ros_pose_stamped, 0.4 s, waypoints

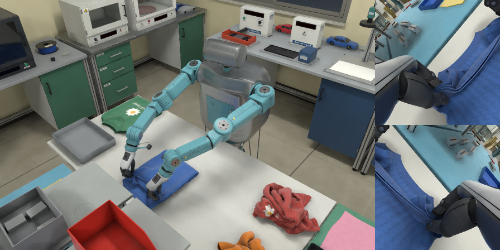R 736 -111 47, -4 0 -100, 98 18 -4, 0, tips 15 35 125, 21 49 125, 8 51 127. L 737 91 48, -3 0 -100, -98 21 3, 0, tips 16 -37 126, 23 -51 126, 6 -51 127. Base. Camera 1313 913 1204, -56 -57 -60, -69 72 -4
right_pose: {position: {x: 0.7358, y: -0.1106, z: 0.0473}, orientation: {x: -0.641, y: -0.768, z: 0.014, w: 0.016}}
right_gripper: {position: 0.0000}
right_thumb: {thumb_x: 0.0151, thumb_y: 0.0350, thumb_z: 0.1251}
right_index: {index_x: 0.0212, index_y: 0.0488, index_z: 0.1252}
right_middle: {middle_x: 0.0076, middle_y: 0.0506, middle_z: 0.1269}
left_pose: {position: {x: 0.7370, y: 0.0909, z: 0.0476}, orientation: {x: 0.629, y: -0.777, z: -0.010, w: 0.014}}
left_gripper: {position: 0.0000}
left_thumb: {thumb_x: 0.0159, thumb_y: -0.0374, thumb_z: 0.1259}
left_index: {index_x: 0.0234, index_y: -0.0512, index_z: 0.1257}
left_middle: {middle_x: 0.0060, middle_y: -0.0514, middle_z: 0.1266}
base: {forward: 0.0000, left: 0.0000, turn_left: 0.000}

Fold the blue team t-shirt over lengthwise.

right_pose: {position: {x: 0.7348, y: -0.1109, z: 0.0457}, orientation: {x: -0.650, y: -0.759, z: 0.027, w: 0.024}}
right_thumb: {thumb_x: 0.0182, thumb_y: 0.0649, thumb_z: 0.1121}
right_index: {index_x: 0.0187, index_y: 0.0296, index_z: 0.1156}
right_middle: {middle_x: 0.0051, middle_y: 0.0385, middle_z: 0.1204}
left_pose: {position: {x: 0.7352, y: 0.0913, z: 0.0468}, orientation: {x: 0.632, y: -0.774, z: -0.018, w: 0.016}}
left_gripper: {position: 0.0003}
left_thumb: {thumb_x: 0.0184, thumb_y: -0.0703, thumb_z: 0.1112}
left_index: {index_x: 0.0188, index_y: -0.0334, index_z: 0.1170}
left_middle: {middle_x: 0.0052, middle_y: -0.0401, middle_z: 0.1205}
base: {forward: -0.0002, left: 0.0000, turn_left: 0.000}
